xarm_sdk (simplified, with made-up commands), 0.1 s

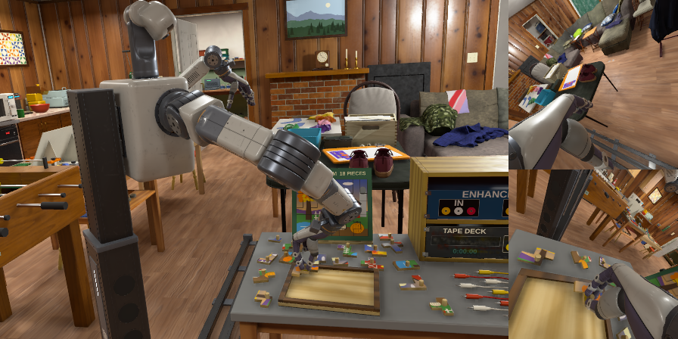R 315 -357 53, -1 3 -100, -24 97 4, 2, tips 15 38 124, 24 54 125, 6 57 125, -10 42 57, -22 41 52. L 551 296 446, 0 0 -100, -100 0 0, 96, tips 15 12 123, 21 -106 124, 4 -106 125, -13 -107 122, -28 -104 102. Base. Camera -388 -1172 611, 54 80 -25, 82 -57 -6
right.set_servo_cartesian([314.5, -356.6, 52.8, 178.0, 0.1, -166.1])
right.set_gripper_position(20)
right.move_thumb(15.1, 38.3, 124.4)
right.move_index(24.3, 54.1, 125.1)
right.move_middle(6.5, 57.1, 124.9)
right.move_ring(-9.8, 42.4, 57.5)
right.move_little(-21.8, 41.4, 52.2)
left.set_servo_cartesian([550.6, 295.7, 446.3, 180.0, 0.0, -90.0])
left.set_gripper_position(850)
left.move_thumb(15.1, 12.0, 123.1)
left.move_index(21.1, -105.7, 124.2)
left.move_middle(4.0, -106.2, 125.3)
left.move_ring(-12.5, -106.9, 121.5)
left.move_little(-28.1, -104.4, 102.2)
base.move(0.0, 0.0, 0.0)

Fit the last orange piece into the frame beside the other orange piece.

right.set_servo_cartesian([314.5, -356.6, 47.8, 178.0, 0.1, -166.1])
right.set_gripper_position(0)
right.move_thumb(15.9, 45.2, 122.5)
right.move_index(23.2, 50.4, 123.7)
right.move_middle(6.3, 53.6, 124.0)
right.move_ring(-9.9, 41.9, 58.1)
right.move_little(-21.6, 41.4, 52.2)
left.set_servo_cartesian([550.6, 295.6, 446.4, 180.0, 0.0, -90.0])
base.move(-0.1, 0.0, 0.0)
